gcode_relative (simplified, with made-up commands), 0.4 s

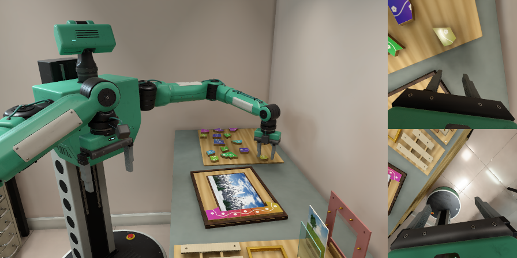R 447 -225 293, 0 -1 -100, 0 -100 1, 110. L 548 543 75, -1 0 -100, 99 14 0, 51. Base. Camera 981 -581 638, -57 75 -35, 80 60 -1

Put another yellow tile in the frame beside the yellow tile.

T1 G91 G1 X-0.1 Y0.4 Z0.1
T2 G91 G1 X-27.5 Y52.9 Z-6.3 A-0.1 B-0.2 C27.7 S51.3
